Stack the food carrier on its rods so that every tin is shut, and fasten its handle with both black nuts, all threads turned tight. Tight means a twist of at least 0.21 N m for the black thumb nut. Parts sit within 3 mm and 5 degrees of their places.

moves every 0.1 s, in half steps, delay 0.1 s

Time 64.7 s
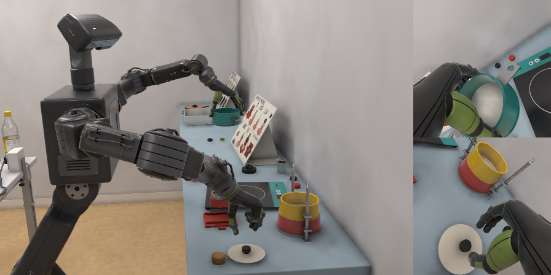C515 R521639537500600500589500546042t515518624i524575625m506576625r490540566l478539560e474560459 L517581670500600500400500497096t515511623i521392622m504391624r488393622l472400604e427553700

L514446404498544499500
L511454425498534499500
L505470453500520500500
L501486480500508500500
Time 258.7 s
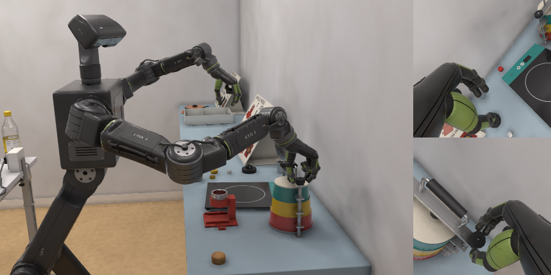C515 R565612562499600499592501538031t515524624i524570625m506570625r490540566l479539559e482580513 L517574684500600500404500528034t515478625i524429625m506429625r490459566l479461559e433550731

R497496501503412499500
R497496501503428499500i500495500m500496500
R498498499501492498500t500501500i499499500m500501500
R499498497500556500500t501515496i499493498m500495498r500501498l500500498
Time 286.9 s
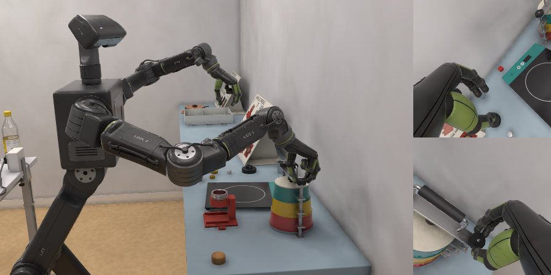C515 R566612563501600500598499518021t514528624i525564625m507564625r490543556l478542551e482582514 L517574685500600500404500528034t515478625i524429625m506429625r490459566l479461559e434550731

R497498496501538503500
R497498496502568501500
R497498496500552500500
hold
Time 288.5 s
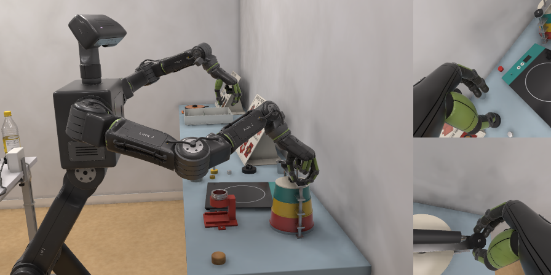C515 R566612562500600500588500453020t511529624i525563625m506565625r490543556l478542551e487581526 L517574684500600500404500528034t515478625i524429625m506429625r490459566l479461559e433550731

R498500499500512500500t514527490i496486495
R497500496500504500500
hold
R497500496500506500500t515528490m499487495
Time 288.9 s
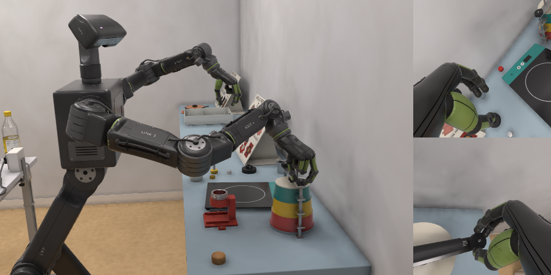C515 R566612562500600500584500445021t511528624i524563625m506565625r490543556l478542551e487581527 L517574684500600500404500528034t515478625i524429625m506429625r490459566l479461559e433550731

R496500498500522500500
R496500498502536501500t516528489i497485495
R498500499502526501500
R498500499500510500500
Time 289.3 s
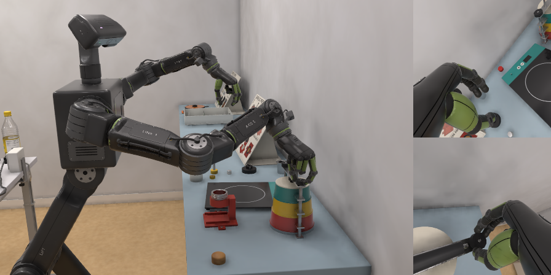C515 R566612562500600500574500433021t511528624i524564625m506565625r490543556l478542551e488580531 L517574684500600500404500528034t515478625i524429625m506429625r490459566l479461559e434550731

hold
R500500500500502500500t517528489m500489495
hold
R499498502t512521493i497488496m500492497
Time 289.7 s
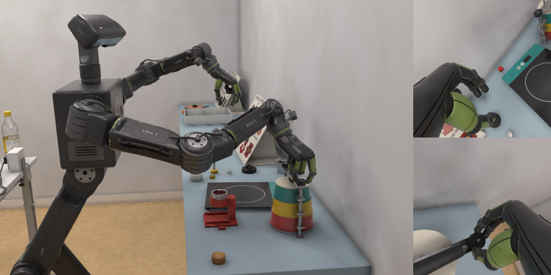C515 R566612562500600500573500431020t512528624i524564625m506563625r490543556l478542551e489580531 L517574684500600500404500528034t515478625i524429625m506429625r490459566l479461559e434550731

Rt504507498i499496499m500497499
R499496502t500499500i500501500m500501500
R499496502t500497500i500503500m500503500
Rt501496500i500505500m500505500
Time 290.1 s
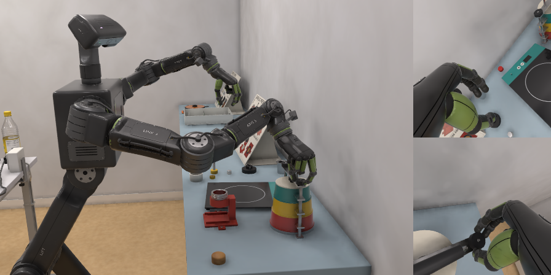C515 R566612562500600500572500431025t511526624i524566626m506566625r490543556l478542551e489580532 L518574684500600500404500528034t515478625i524429625m506429625r490459566l479461559e434550731

Rt503492500i500509500m500509500r500498504l500498504
Rt503494501i500506500m500509500r500499503l500499503
R497498496t502497501m500504500r500498506l501498505
Rt501500500l501500503
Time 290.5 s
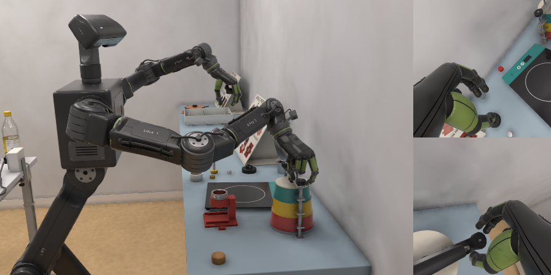C515 R566612563500600500572500431040t514519624i524573626m506575625r490542559l478540554e489580532 L517574685500600500404500528034t515478625i524429625m506429625r490459566l479461559e433550731

R498498495t501501500m500498500r500500504l500500503
R498498495r500500502l500500502
Rr500500502
Rr500500502l500500501
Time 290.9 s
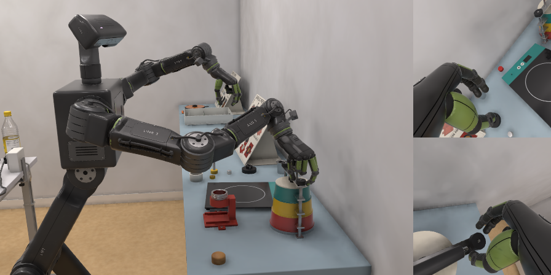C515 R566612562500600500572500431038t515520625i524573626m506573625r490541565l478540558e489580532 L517574684500600500404500528034t515478625i524429625m506429625r490459566l479461559e433550731

Rr500500502l500500501
Rr500499501
R497484496r500499501
R497456496l501500501
R496424496500494500500
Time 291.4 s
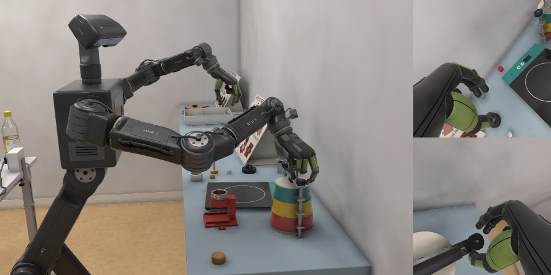C515 R566610562500600500572500431038t515520625i524573626m506573625r490540566l478540559e489579532 L517574684500600500404500528034t515478625i524429625m506429625r490459566l479461559e433550731

R491400496500486500500
R474406480500472500500e496460458
R449430459500452500500
R431452441500440500500
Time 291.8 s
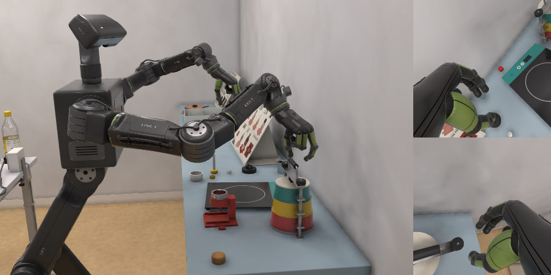C515 R562591559500600500583500444038t515520625i524573626m506573625r490540566l479540560e489571527 L517574685500600499404500528034t515478625i524429625m506429625r490459566l479461559e433550731

R423460435502438501500
R419462433502436501500
R420462436500436500500
R421462438500436500500
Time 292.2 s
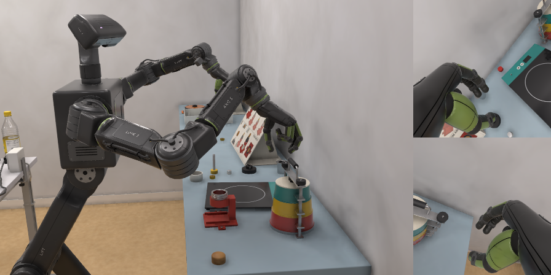C515 R546582546501600500599499488038t515520625i524573626m506573625r490540566l479540560e478573503 L517574684500600500404500528034t515478625i524429625m506429625r490459566l479461559e433550731

R422464441502438501500
R431468446502444501500
R445474457500456500500
R463482471500470500500
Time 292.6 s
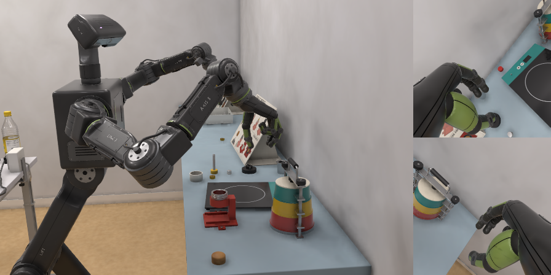C515 R530575534501600500595499531038t515520625i524573626m506573625r490540566l479540560e463572487 L517574684500600500404500528034t515478625i524429625m506429625r490459566l479461559e433550731

hold
R496498498501498503500
hold
hold
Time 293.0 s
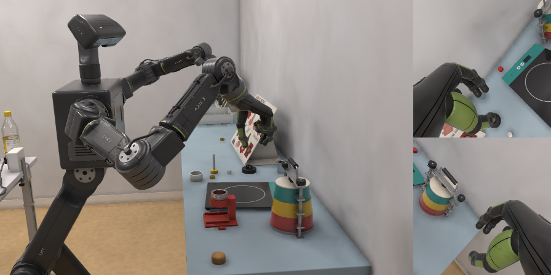C515 R527574532500600500592500539038t515520625i524573626m506573625r490540566l479540560e459571484 L518574684500600500404500528034t515478625i524429625m506429625r490459566l479461559e434550731

hold
hold
R497498501
hold
hold
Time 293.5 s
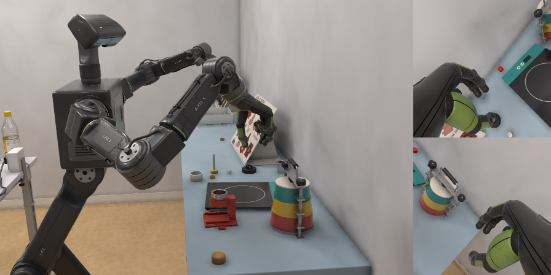C515 R527574532500600500592500539038t515520625i524573626m506573625r490540566l479540560e459571484 L517574684500600500404500528034t515478625i524429625m506429625r490459566l479461559e434550731

R497498501
hold
hold
hold
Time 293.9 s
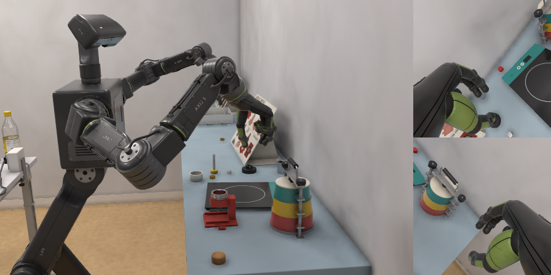C515 R527574532500600500592500539038t515520625i524573626m506573625r490540566l479540560e459571484 L517574684500600500404500528034t515478625i524429625m506429625r490459566l479461559e434550731

hold
hold
hold
hold
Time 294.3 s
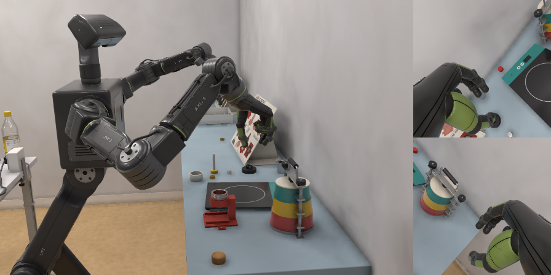C515 R527574532500600500592500539038t515520625i524573626m506573625r490540566l479540560e459571484 L517574684500600500404500528034t515478625i524429625m506429625r490459566l479461559e434550731

done
